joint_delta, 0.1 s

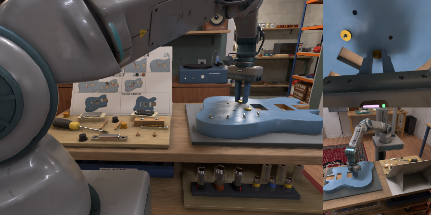R joints 52 65 36 52 -34 73 -151, 605 -397 936, -1 0 -100, 78 62 -1, 19. Torso joints 548. Camera -96 -152 1134, 95 7 -31, 7 -100 -2

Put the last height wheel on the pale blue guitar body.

R496498489499510498553498
